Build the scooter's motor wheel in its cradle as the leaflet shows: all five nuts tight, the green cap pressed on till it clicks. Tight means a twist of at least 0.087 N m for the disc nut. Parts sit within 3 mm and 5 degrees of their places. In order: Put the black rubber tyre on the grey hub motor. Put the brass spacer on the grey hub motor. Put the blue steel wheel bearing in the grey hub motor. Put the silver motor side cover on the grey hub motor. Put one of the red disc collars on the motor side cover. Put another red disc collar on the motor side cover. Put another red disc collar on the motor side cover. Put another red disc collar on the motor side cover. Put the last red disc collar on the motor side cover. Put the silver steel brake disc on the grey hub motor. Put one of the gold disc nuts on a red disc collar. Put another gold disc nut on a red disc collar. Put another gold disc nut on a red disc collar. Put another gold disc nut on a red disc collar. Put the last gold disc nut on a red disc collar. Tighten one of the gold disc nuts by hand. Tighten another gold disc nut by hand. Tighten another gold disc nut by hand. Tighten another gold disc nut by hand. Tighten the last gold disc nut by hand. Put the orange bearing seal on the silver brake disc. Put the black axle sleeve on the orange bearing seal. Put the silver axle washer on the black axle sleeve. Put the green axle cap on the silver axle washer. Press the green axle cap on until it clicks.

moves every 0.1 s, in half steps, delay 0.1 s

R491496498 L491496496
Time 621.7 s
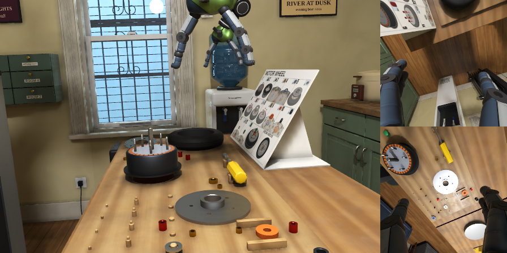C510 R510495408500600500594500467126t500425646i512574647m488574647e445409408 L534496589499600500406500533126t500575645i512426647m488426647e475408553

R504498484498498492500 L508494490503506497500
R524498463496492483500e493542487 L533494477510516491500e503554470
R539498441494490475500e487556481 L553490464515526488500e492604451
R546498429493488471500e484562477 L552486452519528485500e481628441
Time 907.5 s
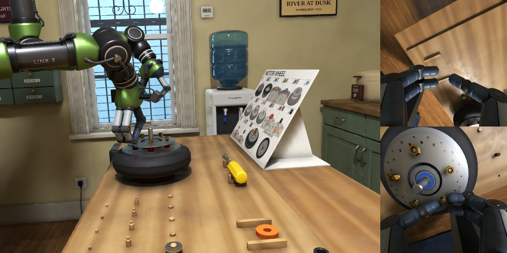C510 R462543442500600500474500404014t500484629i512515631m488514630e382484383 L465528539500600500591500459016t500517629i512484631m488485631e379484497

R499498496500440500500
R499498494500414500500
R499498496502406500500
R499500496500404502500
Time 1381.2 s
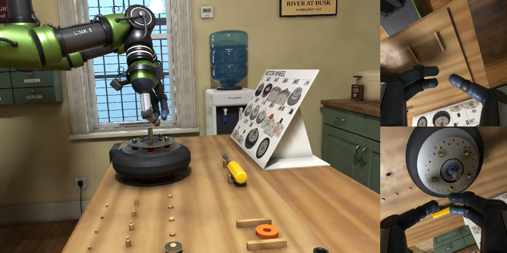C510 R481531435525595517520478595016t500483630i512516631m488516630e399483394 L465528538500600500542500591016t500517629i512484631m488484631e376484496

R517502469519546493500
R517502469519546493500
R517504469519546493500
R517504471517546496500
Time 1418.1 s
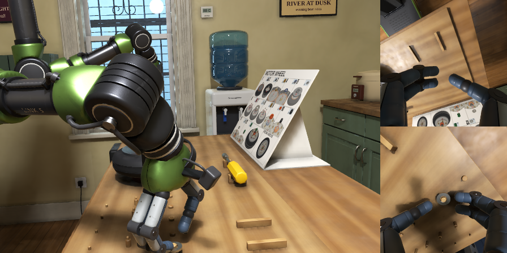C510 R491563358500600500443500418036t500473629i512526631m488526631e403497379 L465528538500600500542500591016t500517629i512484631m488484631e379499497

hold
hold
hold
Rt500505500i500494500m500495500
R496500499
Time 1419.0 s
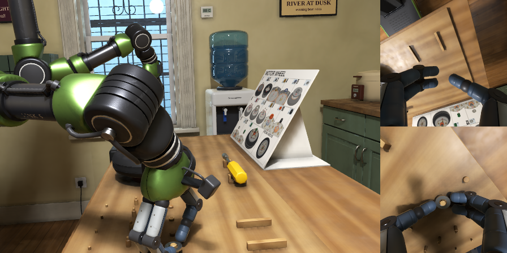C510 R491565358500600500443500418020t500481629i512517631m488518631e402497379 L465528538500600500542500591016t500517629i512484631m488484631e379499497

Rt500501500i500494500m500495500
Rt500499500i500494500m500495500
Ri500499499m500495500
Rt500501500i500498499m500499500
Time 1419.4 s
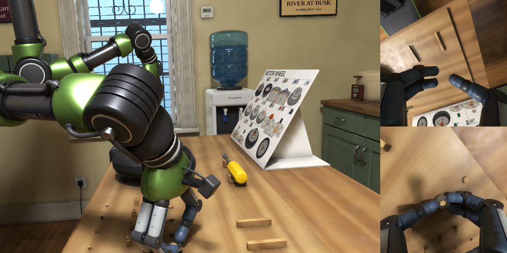C510 R491565358500600500443500418015t500481630i512512632m488513631e402497379 L465528538500600500542500591016t500517629i512484631m488484631e379499497

Rt500504499i500498499m500499499
Ri500497499
Rm500499499
hold
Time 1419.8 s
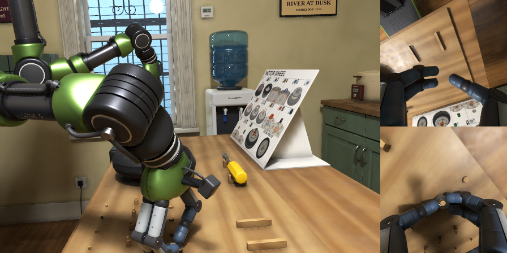C510 R491565358500600500443500418012t500483629i512512631m488512630e403497379 L465528538500600500542500591016t500517629i512484631m488484631e379499497

hold
R498486500t500502499
R499472504
R496456524
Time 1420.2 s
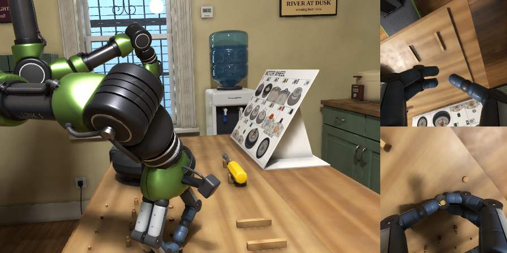C510 R491563358500600500443500418012t500483629i512511631m488512630e402497379 L465528538500600500542500591016t500517629i512484631m488484631e379499497

R491444548500502500500
R483440581i500497499
R477438603
R473442620500502500500
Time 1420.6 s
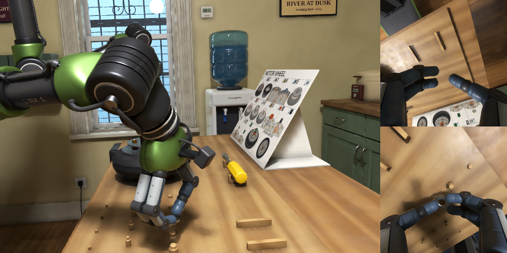C510 R489554368500600500442500418011t500483629i512511631m488512630e397498382 L465528538500600500542500591016t500517629i512484631m488484631e379499497

R470444627t500503499m500499500
R471448629t500503498m500498499
R471450629502502500500t500504498
R471452629
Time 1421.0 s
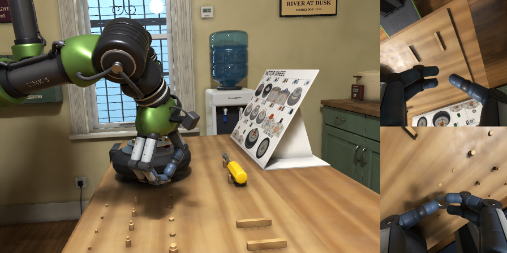C510 R485546389500600499441499419011t500483629i512511631m488512630e389499386 L465528538500600500542500591016t500517629i512484631m488484631e380499497

R469454632502502500500i500496498
R469456632502502500500
R469458632t500503499i500497499m500499500
R471460631502504500500t500503498
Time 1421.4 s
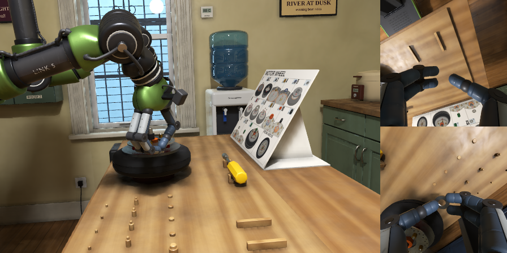C510 R480538411500600499440500420011t500483629i512511631m488512630e385499386 L465528538500600500542500591016t500517629i512484631m488484631e380499497

R470462633t500504498
R470466633
R471470629502502500500i500496498
R473478614
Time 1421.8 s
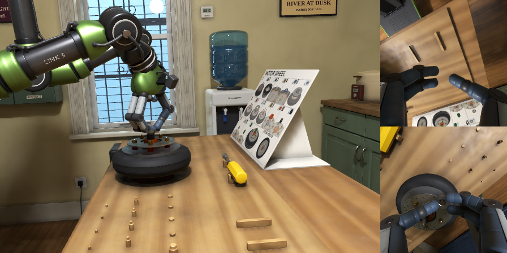C510 R476533432500600499439500421011t500483629i512511631m488512630e388499386 L465528538500600500542500591016t500517629i512484631m488484631e380499497

R478488592t500503498
R485500564
R489510538
R494510518i500497499
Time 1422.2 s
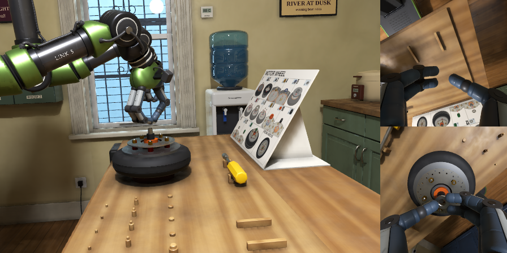C510 R473532445500600500439500421011t500483629i512511631m488512630e391499388 L465528538500600500542500591016t500517629i512484631m488484631e380499497

hold
R498502500
hold
hold
hold
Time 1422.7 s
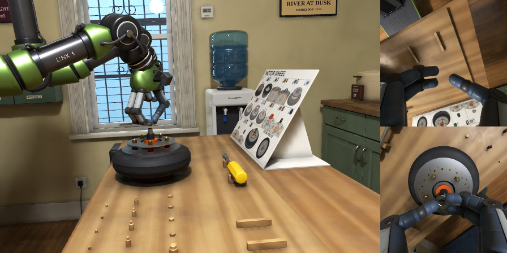C510 R473533446500600500439500421011t500483629i512511631m488512630e391499388 L465528538500600500542500591016t500517629i512484631m488484631e380499497

hold
R497498497
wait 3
R498504499500502500500
R497506497
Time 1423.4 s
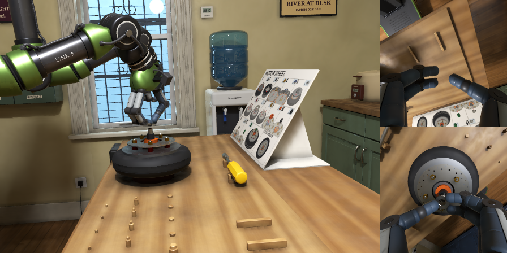C510 R473533446500600500439500421011t500483629i512511631m488512630e390499388 L465528538500600500542500591016t500517629i512484631m488484631e380499497

R495510497
R498510499
R498510499
R498510499
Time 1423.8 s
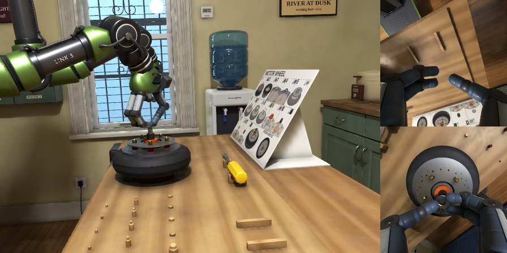C510 R473535445500600500438500421011t500483629i512511631m488512630e390499388 L465528538500600500542500591016t500517629i512484631m488484631e380499497

hold
hold
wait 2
R498506499
R498512499
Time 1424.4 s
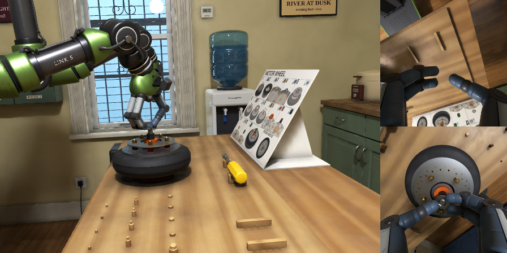C510 R473536445500600500438500421011t500483629i512511631m488512630e389499388 L465528538500600500542500591016t500517629i512484631m488484631e380499497

R498516499
R498514499
Rt500502499
R498504499
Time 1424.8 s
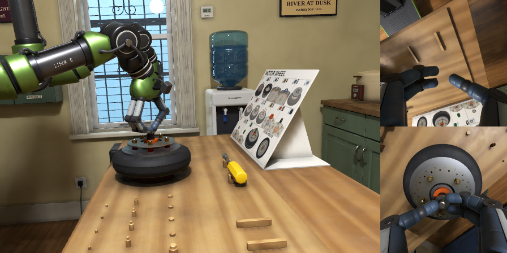C510 R473538445500600500438500421011t500483629i512511631m488512630e389499387 L465528538500600500542500591016t500517629i512484631m488484631e380499497

hold
Rt500503499
hold
hold
Rt500502499i500498499 L502510467500514500500t500508500i500492500m500492500
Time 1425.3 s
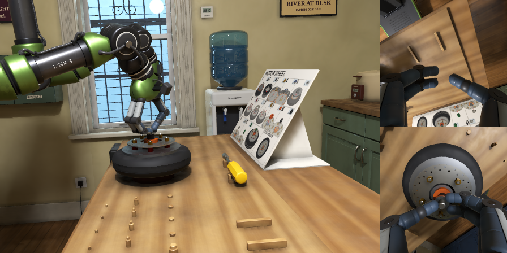C510 R473539445500600500438500421011t500483629i512511631m488512630e389499387 L465528538500600500542500591016t500517629i512484631m488484631e380499497

Rt500499500i500499500m500499500 L506520434500530500500
Rt500498500i500502500m500502500 L509532405500542500500
R498496499t500497500i500503500m500503500 L508536395500548500500
R500478498t500496500i500505500m500505500 L509538390500550498500
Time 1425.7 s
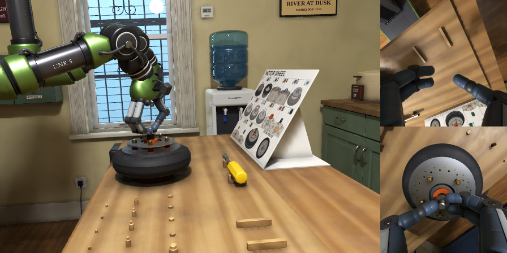C510 R472539445500600500438500421014t500482629i512512631m488513631e389499387 L466532526499600500558500581031t500525629i512477631m488476631e375499495

R500456494500502500500t500491500i500511500m500510500 L509540388500552498500
R503444462500510500500i500512500m500511500 L509540390500552498500
R505446422500520502500t500496501 L509542390498552500500
R508460385500530502500 L509544390498552500500
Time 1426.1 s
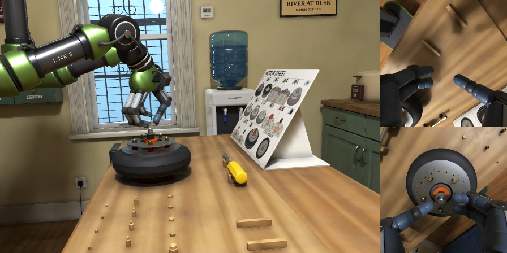C510 R473531441500600500435500424033t500474629i512524631m488524631e389499387 L468539508500600501579500561032t500525629i512476631m488476631e369499496

R509472366500534500500 L509544390498552500500
R511484357498536500500 L509548390498552499500
R511490355498536500500 L508548395498550499500
R511494355498536500500 L508550403498548499500
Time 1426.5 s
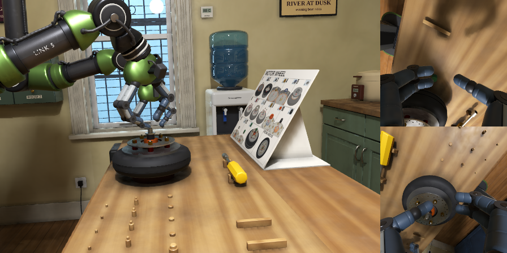C510 R475528418500600501421500438035t500474630i512526631m488525631e382499385 L470547491500600501594500535032t500525629i512476631m488476631e369499497

R511496355498536500500 L507548416498542500500
R510498353498536499500 L505544437498534500500
R510498353498536499500 L502536458500526498500
R510498353498536499500 L500524477
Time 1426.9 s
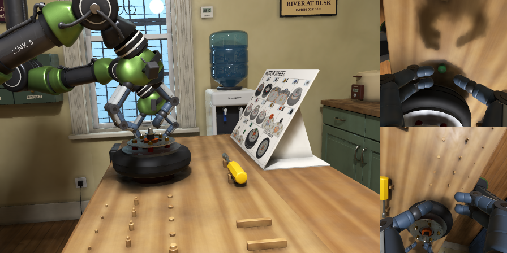C510 R477527395500600501410500455035t500474630i512526631m488525631e379499386 L471554479499600501599501515032t500525629i512476631m488476631e370499498

R510500353498536500500
R513500354498536500500
R513502354498536500500
R512502359498536500500
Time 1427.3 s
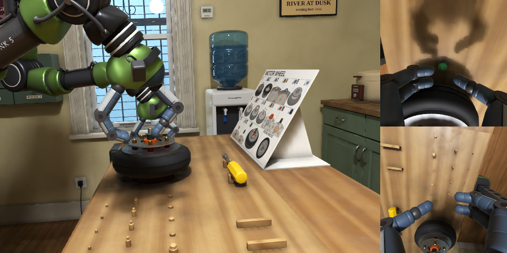C510 R479527371500600501403500474035t500474630i512526631m488525631e383499387 L471556478500600500599500512032t500525629i512476631m488476631e370499498

R510502369498532500500
R506500408498524500500
R504500450
hold
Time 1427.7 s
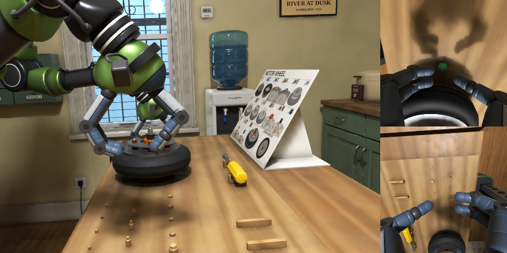C510 R480528354499600501401500489035t500474630i512526631m488525631e388499385 L472556478500600500599500512032t500525629i512476631m488476631e370499498

hold
R498498500498500499500
hold
hold
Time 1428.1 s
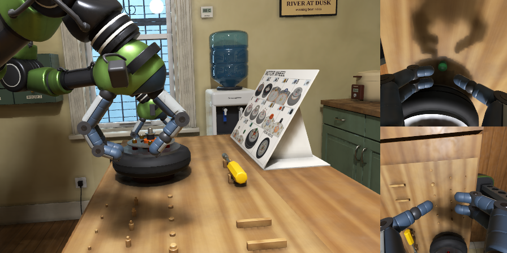C510 R480528354500600500401500490035t500474630i512526631m488525631e388499385 L471556478500600500599500512032t500525629i512476631m488476631e370499498

hold
hold
hold
R499498502
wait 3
L498518500500512500500
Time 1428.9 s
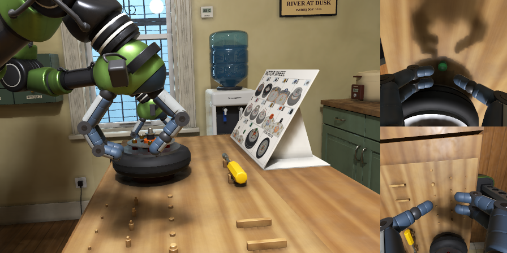C510 R481528354500600500401500489035t500474630i512526631m488525631e388499385 L471556478500600500599500512032t500525629i512476631m488476631e370499498

L499538502499522502500
L497550503499526502500
L498546500498520500500
L498538500
